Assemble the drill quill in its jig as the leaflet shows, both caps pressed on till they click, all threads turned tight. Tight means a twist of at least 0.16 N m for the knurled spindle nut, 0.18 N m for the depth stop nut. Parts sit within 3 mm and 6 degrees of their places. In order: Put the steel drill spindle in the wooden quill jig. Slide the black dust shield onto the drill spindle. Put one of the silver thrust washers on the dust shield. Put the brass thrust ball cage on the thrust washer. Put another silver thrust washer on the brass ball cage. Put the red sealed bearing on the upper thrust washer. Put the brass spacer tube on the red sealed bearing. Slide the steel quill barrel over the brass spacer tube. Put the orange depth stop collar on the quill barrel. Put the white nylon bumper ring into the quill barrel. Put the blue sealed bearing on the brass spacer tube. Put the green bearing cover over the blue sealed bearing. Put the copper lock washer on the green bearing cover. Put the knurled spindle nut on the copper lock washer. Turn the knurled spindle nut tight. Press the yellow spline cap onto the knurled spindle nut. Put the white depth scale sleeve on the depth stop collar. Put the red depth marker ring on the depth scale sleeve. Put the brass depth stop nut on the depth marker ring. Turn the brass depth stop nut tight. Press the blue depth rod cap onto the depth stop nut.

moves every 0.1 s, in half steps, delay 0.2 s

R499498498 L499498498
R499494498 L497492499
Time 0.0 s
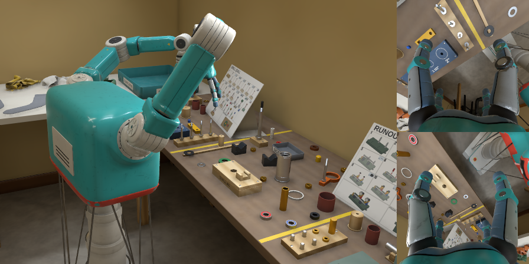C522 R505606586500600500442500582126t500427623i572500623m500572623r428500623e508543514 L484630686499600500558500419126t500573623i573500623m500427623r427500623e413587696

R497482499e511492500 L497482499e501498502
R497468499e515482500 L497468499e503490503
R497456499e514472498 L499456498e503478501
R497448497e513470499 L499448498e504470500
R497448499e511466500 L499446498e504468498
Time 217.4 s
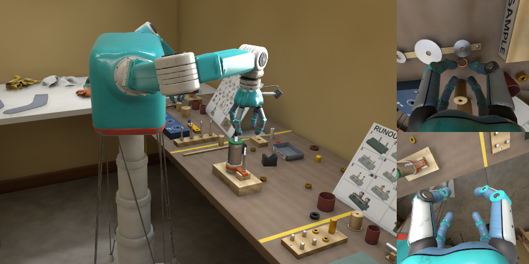C522 R537613535500600500439500421060t500463623i537500623m500536624r463500623e488559483 L470682811500600500542500591031t500522623i522500623m500478623r478500623e435581769

L498536496
L498526496
L499516498
L499510498
Lt500501500
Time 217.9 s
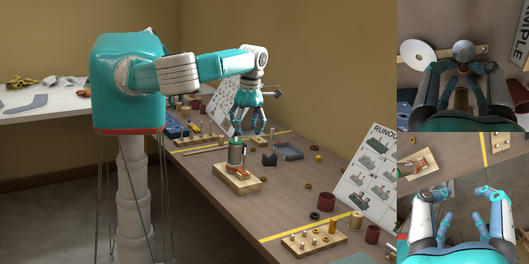C522 R537613535500600500439500421060t500463623i537500623m500536624r463500623e488559483 L470691810500600500542500591031t500522623i522500623m500478623r478500623e436588768

Lm500500501r499500501
hold
Lt500497501i497500501m500503501r503500501
Lt500495500i496500500m500504500r504500500
L499510498498502501500t500495500i495500500r505500500
Lt500494500i494500500m500505500r505500500
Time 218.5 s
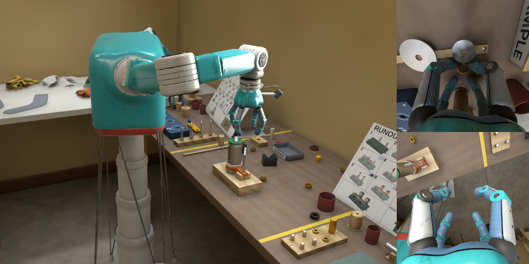C522 R537613535500600500439500421060t500463623i537500623m500536624r463500623e488559483 L470691810500600500542500591030t500521624i522500623m500478623r478500623e437588768

Lt500495500m500504500r505500500
Lt500495500i501500500m500504500r505500500
Lt500500499m500505500r505500500
Li502500500m500505500r505500500
Lt500501500m500500501r505500500
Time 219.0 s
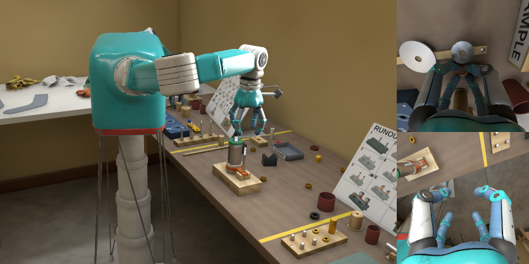C522 R537613535500600500439500421060t500463623i537500623m500536624r463500623e488559483 L470691811500600501543499590018t500515624i518500623m500484623r485500623e437588768

L498510496t500493498i492500497m500506497r506500497
Lt500492497i491500496
Lm500506496r506500496
Li491500497m500507497r507500497
Lt500494497i490500496m500508496r508500496
L497504497t500493497i489500495m500510495r509500495
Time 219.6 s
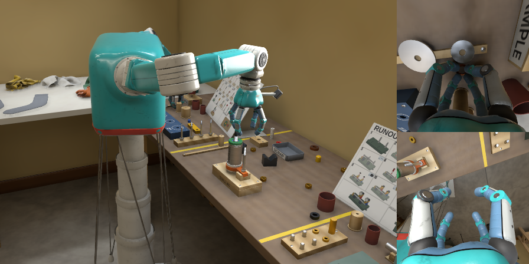C522 R537613535500600500439500421060t500463623i537500623m500536624r463500623e488559483 L470691810500600500543500590012t500513622i517500622m500487622r489500622e437588768

L497498497t500492496i487500494m500511494r511500494
L497492497t500491496i486500494m500512494r512500494
L499484498t500491495i485500493m500513493r513500492
L500470500t500490495i484500492m500515492r514500492
L500452500t500489494i483500491m500516491r516500491
L500428500t500488493i481500490m500517490r517500489
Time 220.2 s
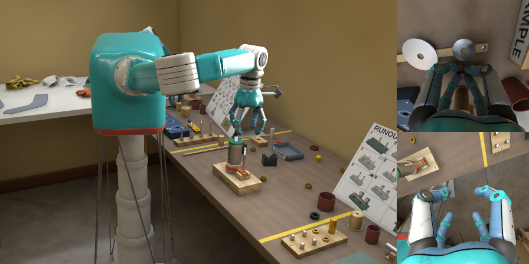C522 R537613535500600500439500421060t500463623i537500623m500536624r463500623e488559483 L470689810499600500543501590012t500513622i517500623m500487622r489500622e436587769

L501408497t500487493i480500489m500518489r518500489
L509396490t500486492i479500488m500519488r519500488
L520396480500504500500i478500487m500520487r520500486
L535404465500510500500t500485491i477500486m500522486r521500485
L549418452498514501500t500484490i476500485m500523485r522500484
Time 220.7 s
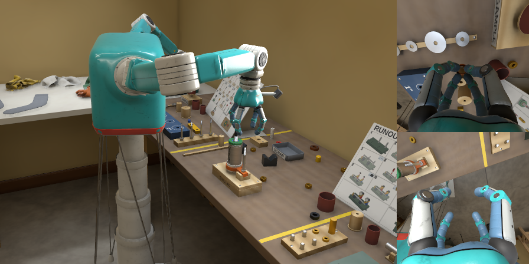C522 R537613535500600500439500421060t500463623i537500623m500536624r463500623e488559483 L472668808500600500543500590012t500513622i517500623m500487622r489500622e431572768

L564434441498514501500t500483489i475500484m500524484r523500483
L571448434500516500500t500482489i474500483m500525483r524500482
L574456430500516500500t500482488i473500482m500526482r525500481
L574458430500516500500t500481487i472500481m500527480r526500480
L574458430500516500500t500480487i471500480r527500479
